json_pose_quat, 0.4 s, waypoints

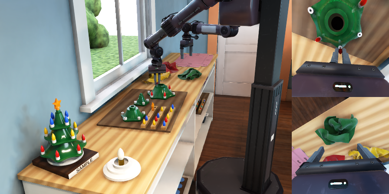R 582 -312 165, 0 0 -100, 0 100 0, 110. L 543 103 67, 0 0 -100, 74 67 0, 12. Base. Camera -533 1470 626, 61 -71 -35, -77 -64 -4
{"right": {"position": [0.582, -0.312, 0.165], "rotation": [0.001, 0.000, -1.000, 0.000], "gripper": 0.110}, "left": {"position": [0.543, 0.103, 0.067], "rotation": [0.000, -0.404, -0.915, 0.000], "gripper": 0.012}, "base": [0.000, 0.000, 0.000]}

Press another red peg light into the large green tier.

{"left": {"position": [0.543, 0.103, 0.055], "gripper": 0.000}}
